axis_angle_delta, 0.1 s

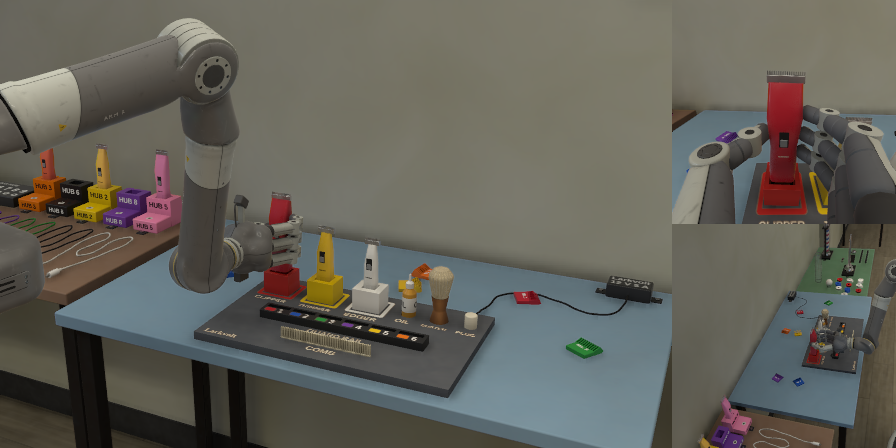R 765 45 149, 97 20 -9, 20 -98 -2, 34, tips 0 -29 175, 30 30 178, 0 28 177, -30 28 177. Base. Camera -419 -1029 732, 74 58 -33, 62 -79 0

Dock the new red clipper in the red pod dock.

position: 0.0 0.0 -0.9; rotation: 0.24 -0.80 -0.55 0.2; gripper: 1.9; thumb: 0.0 1.7 -0.5; index: 0.0 -1.1 -0.3; middle: 0.0 -0.9 -0.3; ring: 0.0 -0.9 -0.2
base: 0.0 0.0 0.0
